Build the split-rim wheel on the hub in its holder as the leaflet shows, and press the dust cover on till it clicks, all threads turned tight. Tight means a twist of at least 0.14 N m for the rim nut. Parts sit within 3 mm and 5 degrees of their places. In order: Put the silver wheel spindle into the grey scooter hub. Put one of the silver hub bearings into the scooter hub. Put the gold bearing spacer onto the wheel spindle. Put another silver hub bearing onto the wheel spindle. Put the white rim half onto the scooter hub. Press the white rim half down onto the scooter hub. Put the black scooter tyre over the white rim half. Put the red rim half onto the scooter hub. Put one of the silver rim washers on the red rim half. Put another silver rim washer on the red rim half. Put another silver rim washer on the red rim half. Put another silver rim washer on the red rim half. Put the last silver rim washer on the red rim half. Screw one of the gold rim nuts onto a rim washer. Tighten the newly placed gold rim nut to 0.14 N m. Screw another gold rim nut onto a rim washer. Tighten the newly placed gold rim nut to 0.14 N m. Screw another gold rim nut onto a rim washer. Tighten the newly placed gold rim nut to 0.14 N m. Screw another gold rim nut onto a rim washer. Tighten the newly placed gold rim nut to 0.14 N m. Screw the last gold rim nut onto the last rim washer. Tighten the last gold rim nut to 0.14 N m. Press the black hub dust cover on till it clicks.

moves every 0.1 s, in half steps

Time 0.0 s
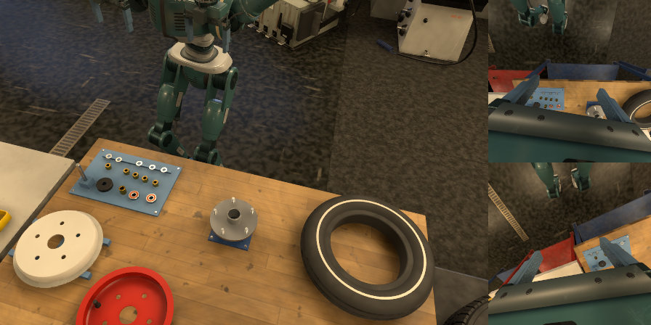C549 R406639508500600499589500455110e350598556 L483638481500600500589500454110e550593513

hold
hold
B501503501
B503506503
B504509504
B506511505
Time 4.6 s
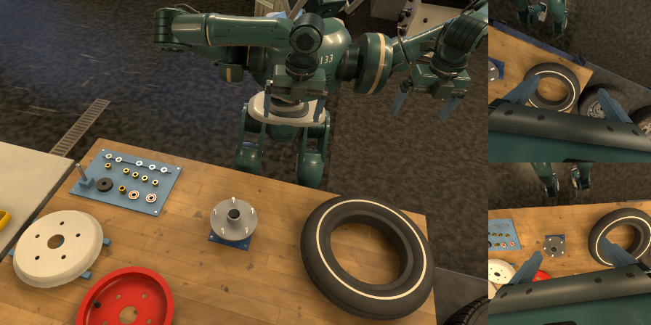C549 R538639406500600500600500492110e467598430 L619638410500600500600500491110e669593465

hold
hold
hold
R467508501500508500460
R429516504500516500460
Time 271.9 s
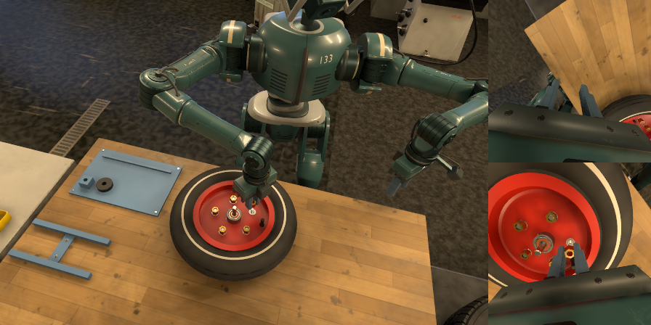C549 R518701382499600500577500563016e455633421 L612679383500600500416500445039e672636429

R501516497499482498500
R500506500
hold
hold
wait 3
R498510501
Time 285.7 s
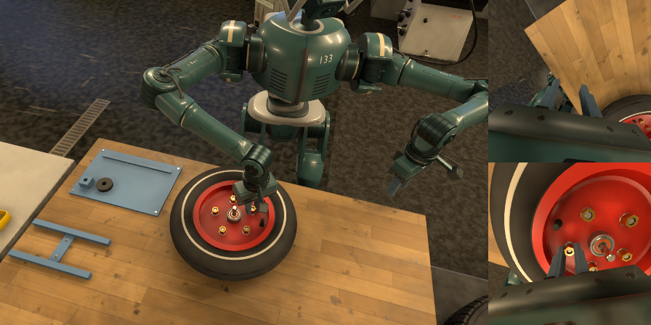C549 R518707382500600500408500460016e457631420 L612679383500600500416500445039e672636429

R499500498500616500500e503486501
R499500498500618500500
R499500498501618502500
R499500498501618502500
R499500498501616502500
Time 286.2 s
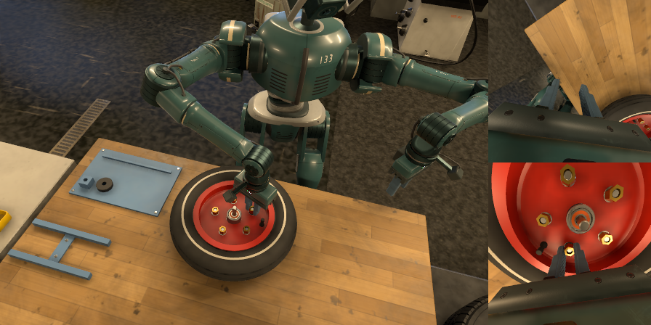C549 R518707382500600500430500571016e458629420 L612679383500600500416500445039e672636429

R499500498501618502500
R499500498501610502500e508484499
R500500500501570502500
hold
R500500500500504500500
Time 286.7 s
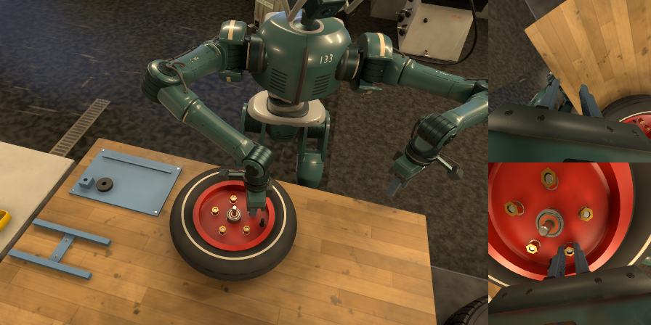C549 R518707382500600500496500600016e459626420 L612679383500600500416500445039e672636429

hold
R500500500500492500510
R500500500500452500508
R500500500500408500500
R500500500499388498500
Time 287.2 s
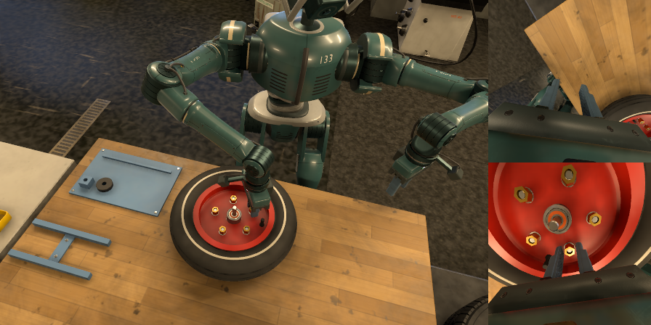C549 R518707382500600500463500593024e459627420 L612679383500600500416500445039e672636429

R497500499499382498500
R498502501500382500500e496504501
R500500500500382500500
R502500499499382498500
R500500500499382498500
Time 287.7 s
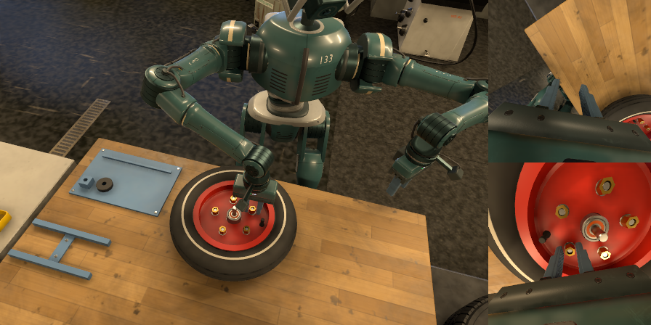C549 R518707382500600500402500521024e457630420 L613679383500600500416500445039e672636429

R500500500499382498500
R500500500500382500500e496504501
R500500500498382501500
R500500500499382498500
R500500500499382498500
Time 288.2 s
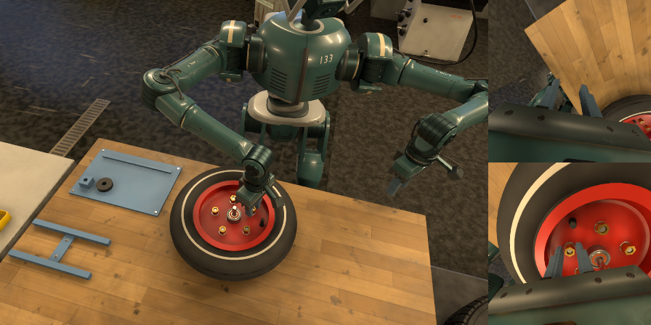C549 R518707382500600500446500416024e456633420 L612679383500600500416500445039e672636429

R500500500500384500500e498502501
R500500500500384500500
R500500500500384500500
R500500500499382498500
R500500500499382498500e498504501
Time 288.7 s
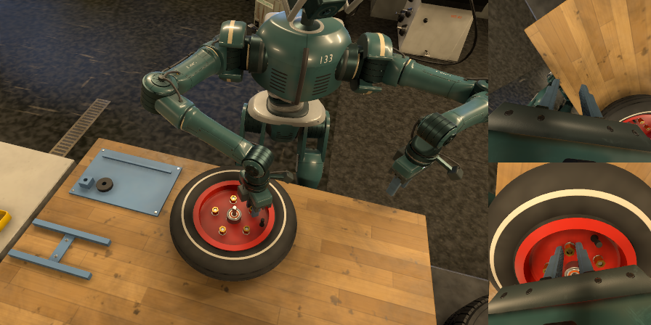C549 R518707382500600500550500413024e456635421 L612679383500600500416500445039e672636429

R500500500500384500500
R500500500500384500500
R500500500500384500500
R500500500500384500500e500500500
R500500500499382498500
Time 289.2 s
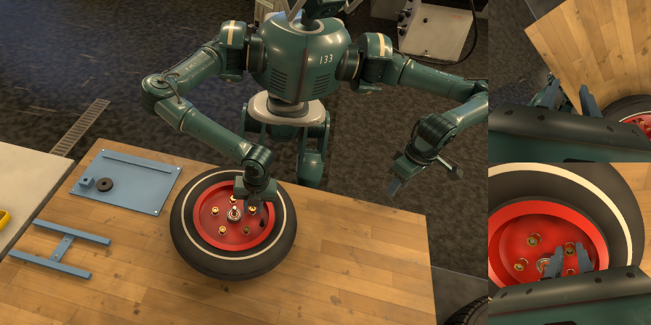C549 R518707382500600500600500504024e456636420 L612679383500600500416500445039e672636429

R500500500499400498489
R500500500500478500500
R500500500501566502500
R500500500501610502500e504492499
R500500500501618502500
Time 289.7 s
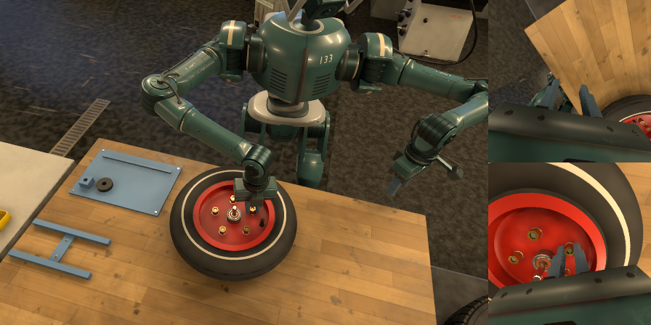C549 R518707382500600500599500510017e456636420 L612679383500600500416500445039e672636429

R500500500500616500496
R500500500500618500500
R500500500500618500500e504492499
R500500500500616500500
R500500500501618502500
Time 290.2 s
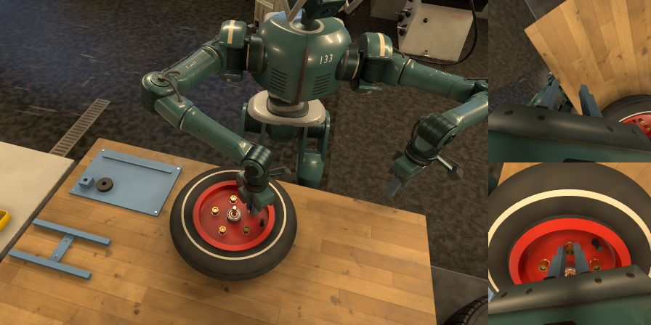C549 R518707382500600500555500417016e456634421 L612679383500600500416500445039e672636429

R500500500501618502500e504494499
R500500500500616500500
R502500499500618500500e506492498
R502500499500616500500
R502500499500616500500
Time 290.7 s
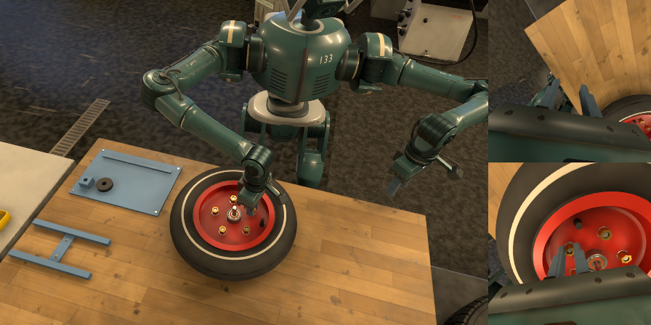C549 R518707382500600500452500412016e456633420 L612679383500600500416500445039e672636429

R500500500500618500500e506490498
R500500500500618500500
R500500500501618502500
R500500500503618501500
R500500500500618500500e506486500
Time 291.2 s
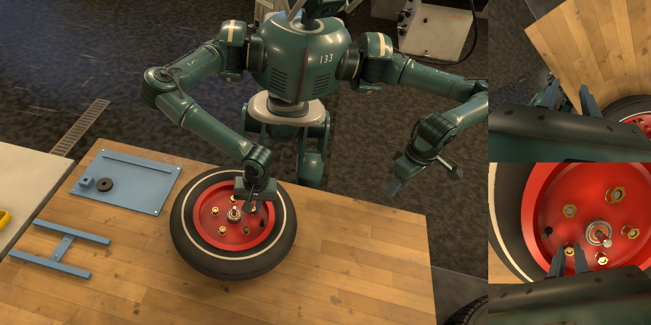C549 R518707382500600500401500514016e457631420 L612679383500600500416500445039e672636429

R499500498500616500500
R500500500501616502500
R500500500501616502500
R500500500501618502500
R500500500501608502500
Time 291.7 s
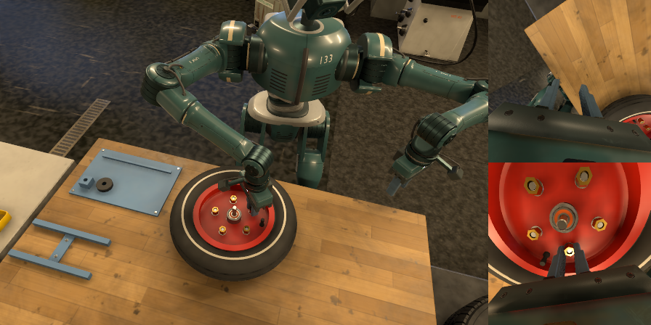C549 R518707382500600500467500594016e458628420 L612679383500600500416500445039e672636429

R500500500500568500500e504488501
R500500500500524500500
hold
hold
R500500500500452500510
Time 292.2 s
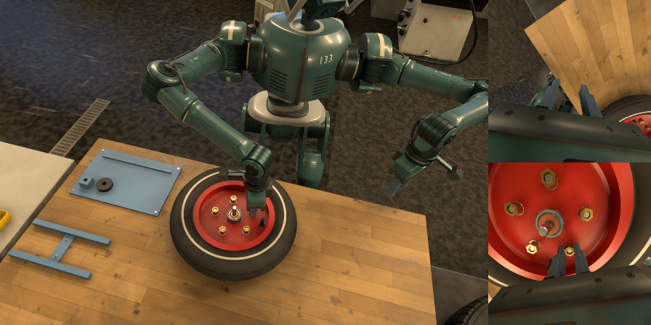C549 R518707382500600500496500600016e459626420 L612679383500600500416500445039e672636429

R500500500500402500508
R500500500500382500500
R500500500500384500500
R500500500499384498500e497510499
R499500498499384498500
